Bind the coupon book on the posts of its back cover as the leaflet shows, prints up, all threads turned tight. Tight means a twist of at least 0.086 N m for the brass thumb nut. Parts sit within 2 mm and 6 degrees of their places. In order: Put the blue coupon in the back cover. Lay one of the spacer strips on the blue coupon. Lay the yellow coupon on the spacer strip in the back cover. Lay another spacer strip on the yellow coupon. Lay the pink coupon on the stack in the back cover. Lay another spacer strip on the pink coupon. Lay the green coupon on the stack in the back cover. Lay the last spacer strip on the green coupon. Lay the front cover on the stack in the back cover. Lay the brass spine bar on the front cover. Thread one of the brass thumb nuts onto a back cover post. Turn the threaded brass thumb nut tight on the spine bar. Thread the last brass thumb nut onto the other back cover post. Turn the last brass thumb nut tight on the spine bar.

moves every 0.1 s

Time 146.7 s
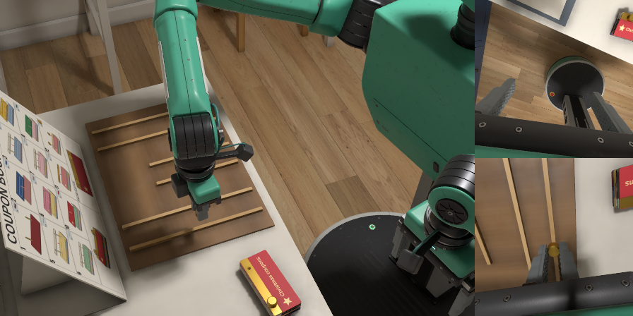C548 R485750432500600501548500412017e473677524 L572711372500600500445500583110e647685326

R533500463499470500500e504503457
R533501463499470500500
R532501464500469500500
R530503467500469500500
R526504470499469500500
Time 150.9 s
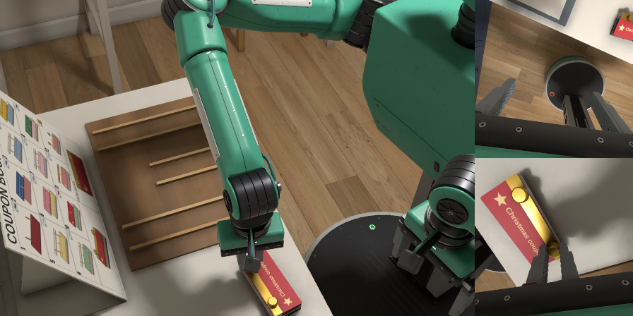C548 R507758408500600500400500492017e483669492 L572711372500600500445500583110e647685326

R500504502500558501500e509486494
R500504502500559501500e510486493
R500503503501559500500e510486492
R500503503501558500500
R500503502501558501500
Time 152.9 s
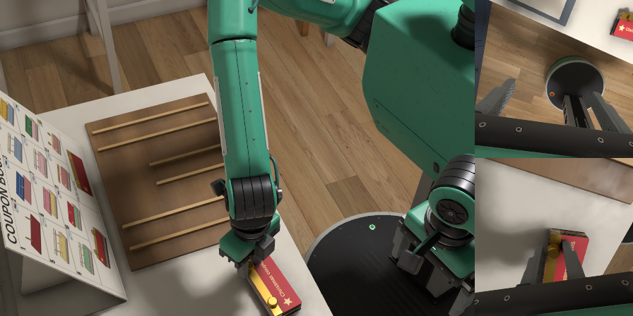C548 R507759408500600500564500577027e500648482 L573711372500600500445500583110e647685326

R500498501500455500500e474525512
R499497501500446500500
R499497501500445499500
R501498501500444499500
R501499501500444500500
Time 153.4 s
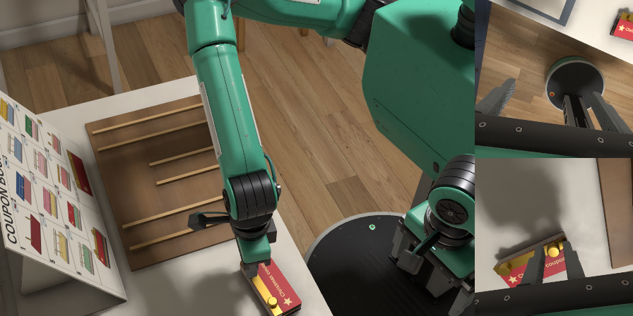C548 R507758408500600500466500594027e489659488 L572711372500600500445500583110e647685326

R500499502500444500500
R500500502500444499500
R500500501500445499500e492516502
R500499501499445500500
R501499501499444500500
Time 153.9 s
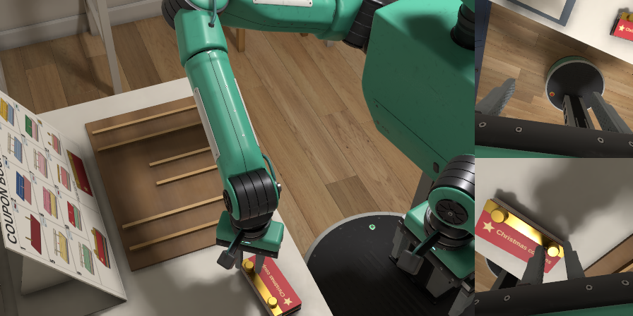C548 R507758408499600500401499515027e483668491 L572711372500600500445500583110e647685326

R501500501500444499500
R500500501501444499500e495513501
R500499501500444499500
R501499501500444500500
R501499502500445500500
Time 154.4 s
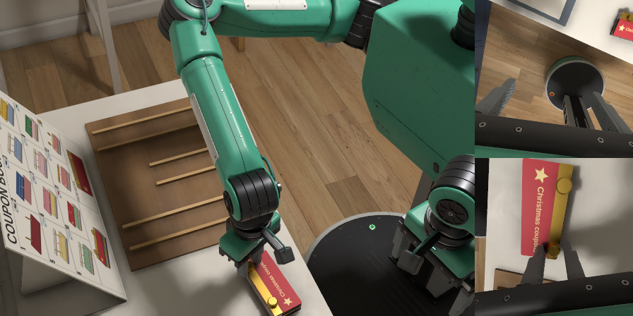C548 R507758408500600500440500420027e480675493 L572711372500600500445500583110e647685326

R500499502500445499500e496511501
R500500501500444499500
R501500501500444499500
R500500501500444500500e498510499
R500499501500444500500
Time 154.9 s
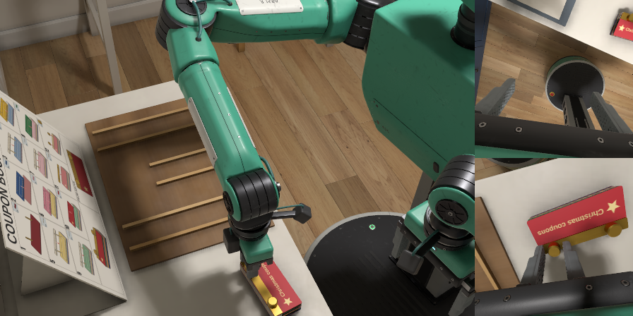C548 R507758408500600500542500409027e478681494 L572711372500600500445500583110e647685326

R501499501500444499500
R501499502500445499500e498509500
R500499502500449500500
R500499501500468500500
R500499501500489500500
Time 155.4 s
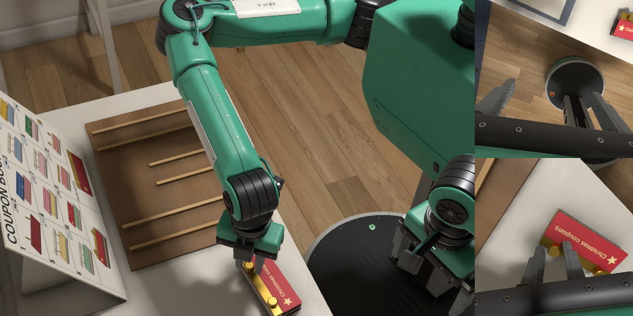C548 R507758408500600500595500468027e477685495 L572711372500600500445500583110e647685326

hold
hold
R501500501500500500473
hold
R500499502
R500499502
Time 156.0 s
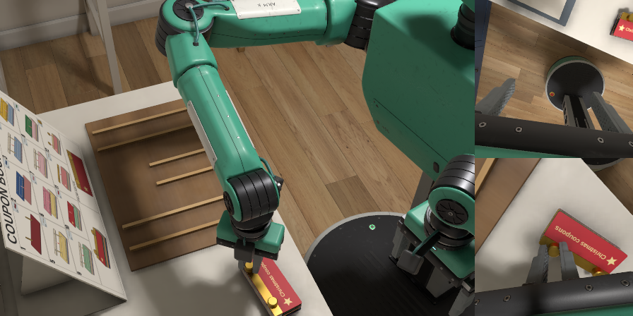C548 R507758408500600500595500469017e477685494 L572711372500600500445500583110e647685326

R500499501500513500500
R500500501500535500500
R500501501500550501500e502494498
R500501501500555501500
R500501501500555501500e503491498
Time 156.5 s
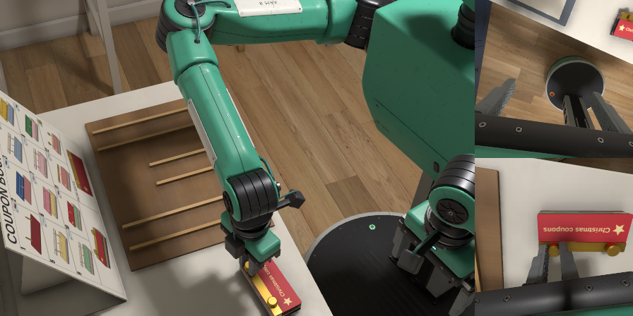C548 R507758408500600500555500416017e477683494 L572711372500600500445500583110e647685326

R500501502500555501500
R500501502500555501500
R500501502500555501500e503491498
R500501502500555501500
R500501502500555501500
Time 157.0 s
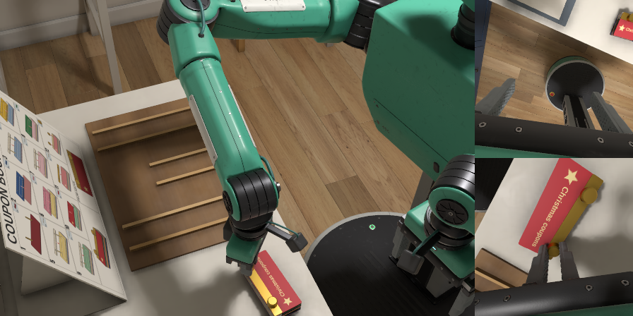C548 R507758408500600500454500411017e479677493 L572711372500600500445500583110e647685326

R500501502500555501500e505490496
R500501502500555501500
R500501502500555501500
R500502502500555501500e506488495
R500502502500555501500
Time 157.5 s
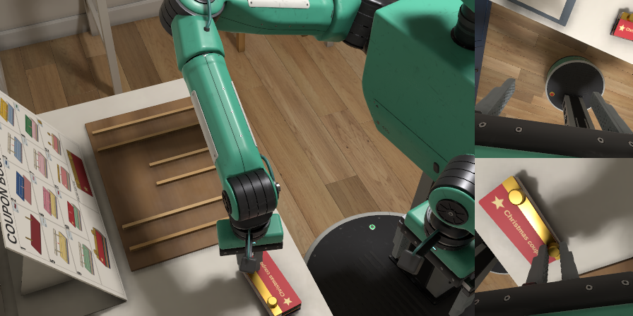C548 R507758408501600500400501497017e482671492 L572711372500600500445500583110e647685326

R500502502500555501500
R500502502500555501500
R500502502501555501500e510485492
R500501502501555501500
R500501502501555501500
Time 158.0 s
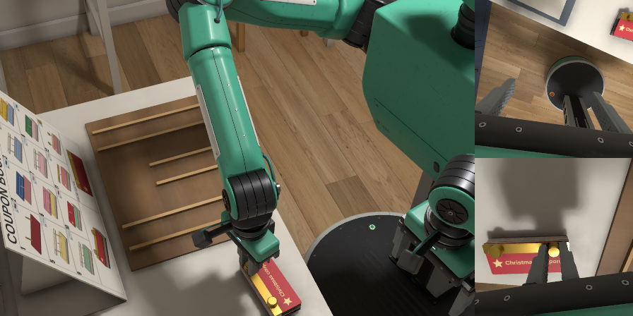C548 R507758408501600500449501586017e486663490 L572711372500600500445500583110e647685326

R500501502501555501500
R500501502501556501500
R500501502501556501500e516483489
R500501502501555501500
R500501502500542501500
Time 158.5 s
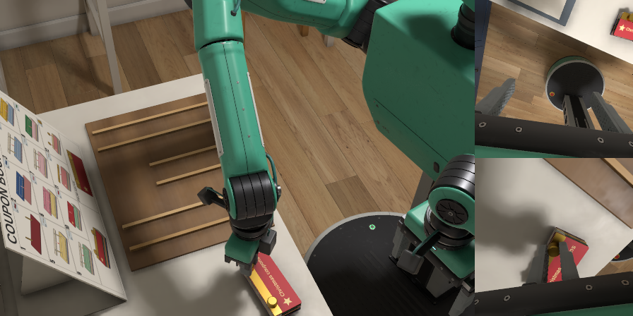C548 R507758408500600500550500586017e493654486 L572711372500600500445500583110e647685326

R500501502500520501500
hold
hold
R500501502500499500510
hold
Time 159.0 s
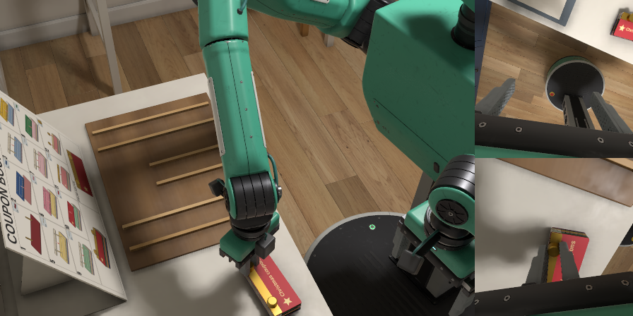C548 R507758408500600500565500576026e495652485 L572711372500600500445500583110e647685326

hold
R501499501
R501499501500496500500
R501498501500476500500
R500498501500455500500
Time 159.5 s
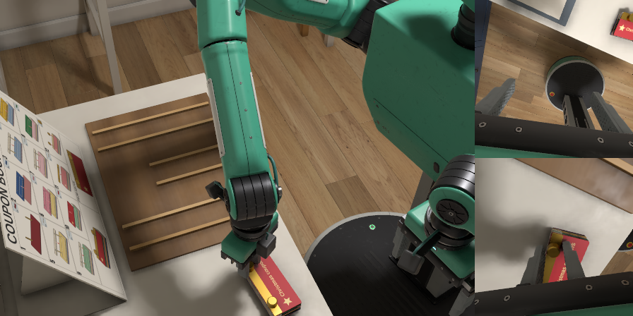C548 R507759408500600500552500586027e494653486 L573711372500600500445500583110e647685326

R500498502500446500500
R500498501500444499500
R500498501500444499500
R500499501500444500500e490516504
R501500501500444500500
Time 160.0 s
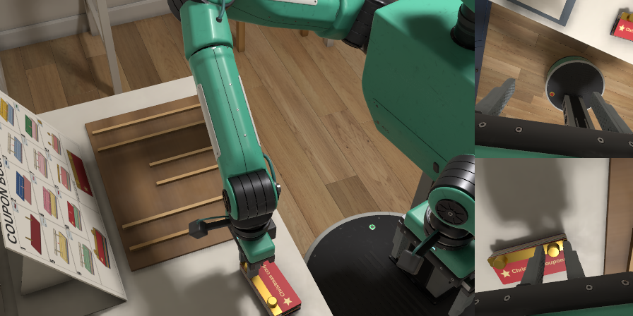C548 R507758408500600500460500592027e486663490 L572711372500600500445500583110e647685326

R501500501500445499500
R500499502500445499500
R500499502500444500500e493514503
R500499501499444500500
R501499501500444499500
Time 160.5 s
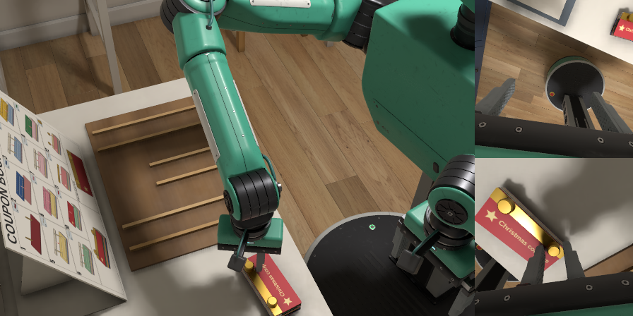C548 R507758408499600500400499498027e482671492 L572711372500600500445500583110e647685326

R501500501500444499500e495513501
R500500501500444499500
R500499501500444500500
R500499502500445500500
R501499502500445499500e497509501
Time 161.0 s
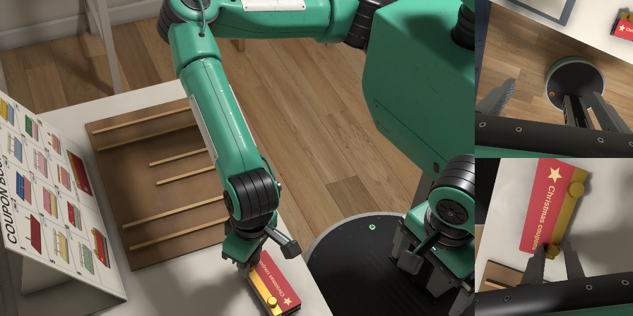C548 R507758408500600500454500411027e479678494 L572711372500600500445500583110e647685326

R501500501500444499500
R500499501500444500500
R500499501500444500500
R501499501500444500500e498510499
R501500501500444499500
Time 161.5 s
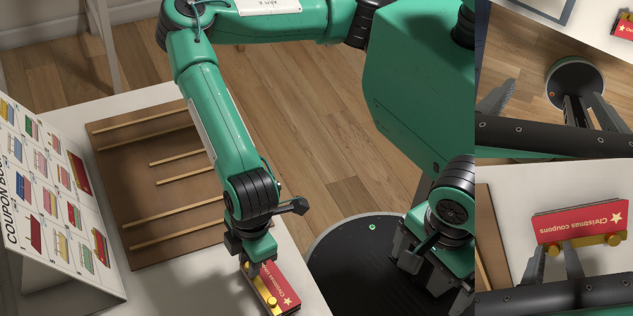C548 R507758408500600500557500418027e477683494 L572711372500600500445500583110e647685326

R500500502501444499500e499507499
R500499501500448500500
R500498501500468500500
hold
R500500502500499500500
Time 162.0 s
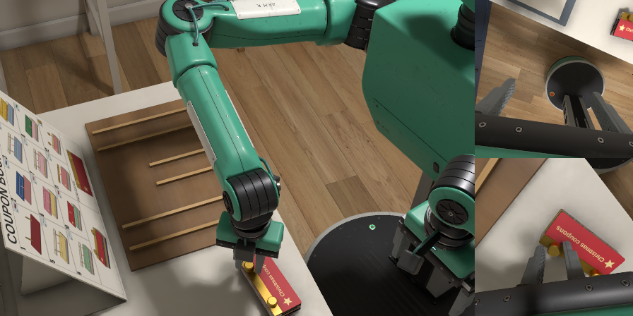C548 R507758408500600500597500475027e477686495 L572711372500600500445500583110e647685326

hold
hold
R501499501
hold
R501499501
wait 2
R500499501500500500473
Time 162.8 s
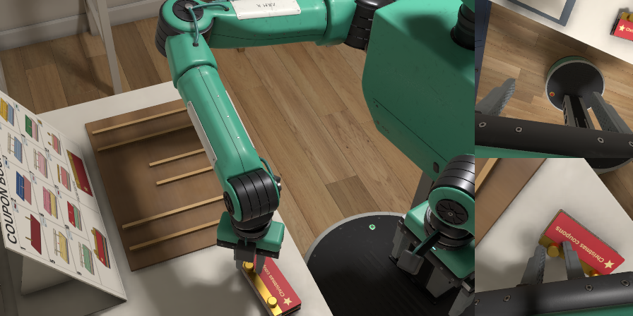C548 R507758408500600500597500475027e477686494 L572711372500600500445500583110e647685326

hold
hold
hold
R501499501499513500500
R501500501499535501500
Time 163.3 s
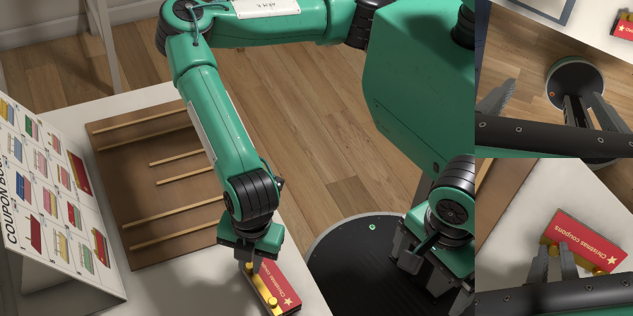C548 R507758408500600500592500460017e477685494 L572711372500600500445500583110e647685326

R500501502500551501500e502494498
R500502502500555500500
R500502502500555500500
R500502502500556501500e503492497
R501502502500556501500
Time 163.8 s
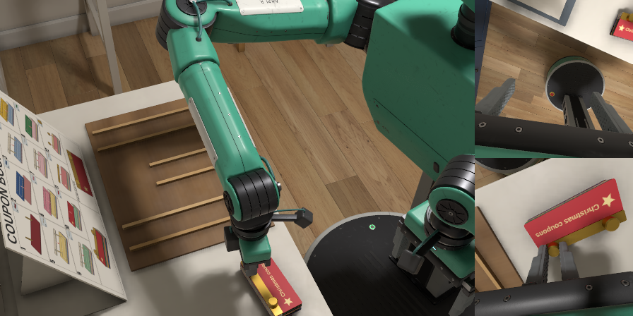C548 R507758408500600500510500401017e478681494 L572711372500600500445500583110e647685326

R501502502500556501500
R500502502500556500500e504492496
R500502502500556500500
R500502502500556501500
R500502502500556501500
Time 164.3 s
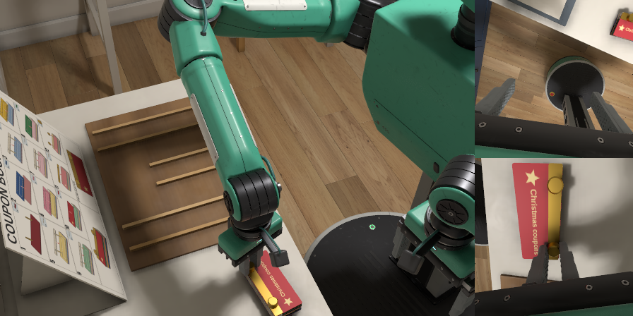C548 R507758408500600500417500444017e480676493 L572711372500600500445500583110e647685326

R500502502500555501500e505490495
R500502502500555501500
R500502502500556501500e506489495
R500502502500556501500
R500502502500556501500e508486494
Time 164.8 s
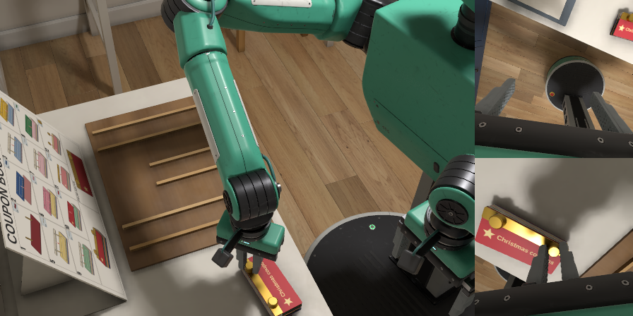C548 R507758408500600500411500546017e482670492 L572711372500600500445500583110e647685326

R500502502500556501500
R500502502500556501500
R500502502501556501500
R500502502501556501500e512484491
R500502502500556501500
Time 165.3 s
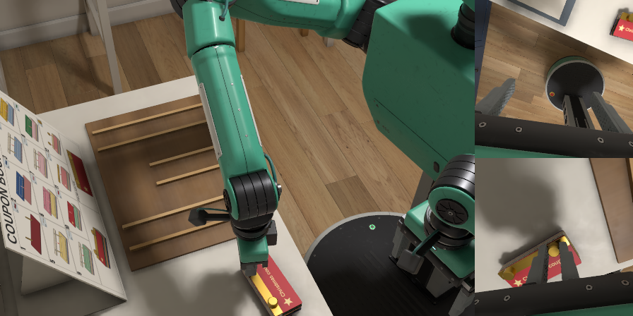C548 R507758408500600500498500600017e488661489 L572711372500600500445500583110e647685326

R500502502500555501500
R500502502501555500500
R500502502501543500500
R500502502500521501500
hold
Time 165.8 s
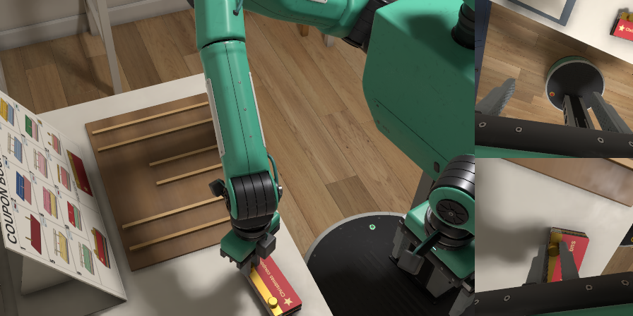C548 R507758408500600500565500576017e493654486 L573711372500600500445500583110e647685326

hold
R500502502501499500510
hold
hold
hold
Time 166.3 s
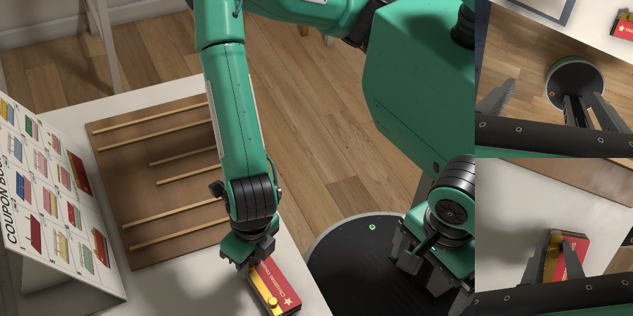C548 R507759408500600501564500577027e493654485 L572711372500600500445500583110e647685326

R501498501499496500500
R501498501499476500500
R500498502500455500500e489514505
R499498502500446499500
R500497501500444499500
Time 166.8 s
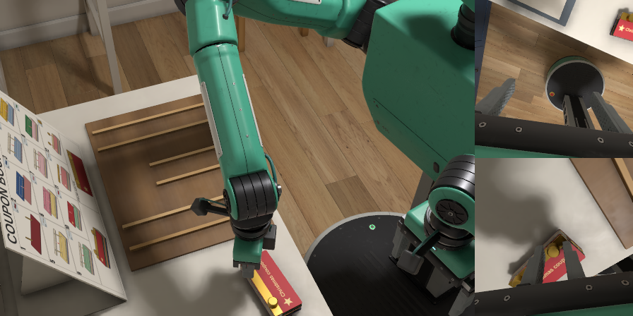C548 R507758408500600500502500600027e489659488 L572711372500600500445500583110e647685326

R501498501500443500500
R501499501500444500500e491516503
R500500501500444500500
R500499501500444499500
R500499502500444499500
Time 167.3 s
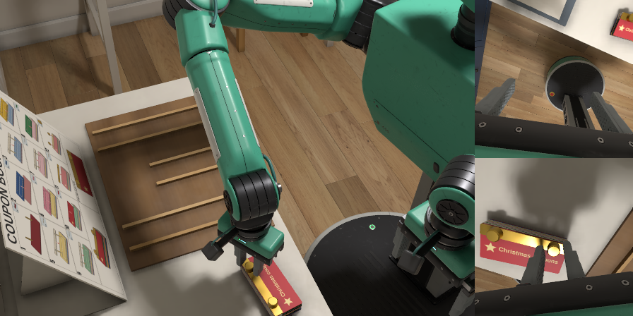C548 R507758408500600501412500548027e484668491 L572711372500600500445500583110e647685326

R500500502500444500500e493514503
R501500501500444499500
R501499501500444499500e495513501
R500500502500444500500
R500499501500444500500
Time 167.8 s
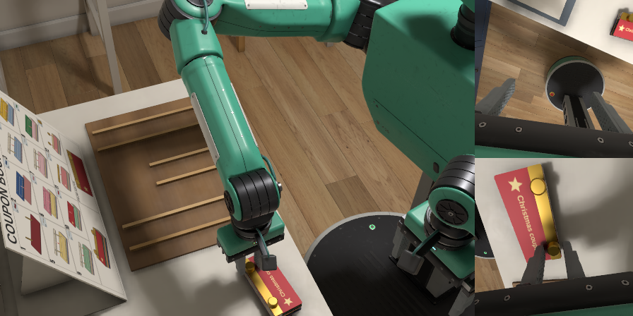C548 R507758408499600500411500455027e480675493 L572711372500600500445500583110e647685326

R500499501500444499500
R500499501500444499500e496511502
R501500502500444499500
R501499501500444499500
R501499501500444500500e498509500
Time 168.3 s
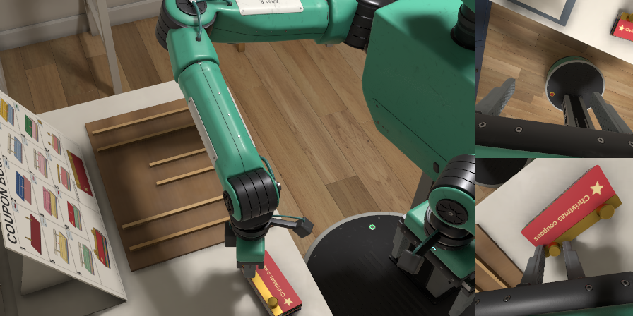C548 R507758408500600500509500400027e478681494 L572711372500600500445500583110e647685326

R500499501500444500500
R500499501500444500500
R500500501500444499500e498508500
R500500502500444499500
R500499501500448500500
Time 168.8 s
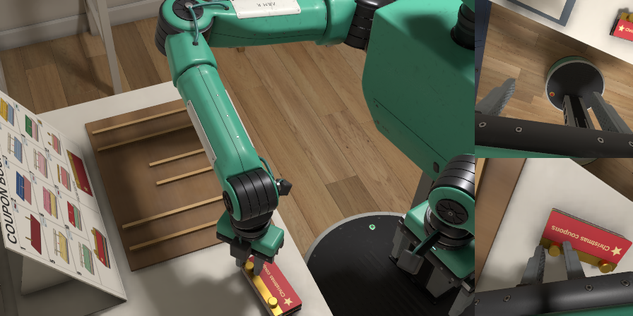C548 R507758408500600500592500460027e477685495 L572711372500600500445500583110e647685326

R501499501500468500500
R501499501500489500500
hold
hold
R500499502500501500473
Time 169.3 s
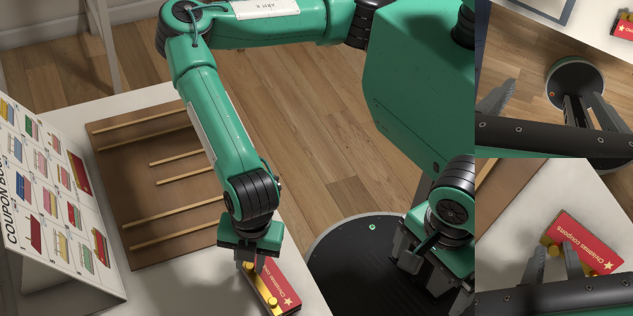C548 R507758408500600500598500478027e476687495 L572711372500600500445500583110e647685326

hold
hold
hold
R500499501500504500500
R500500501500524500500
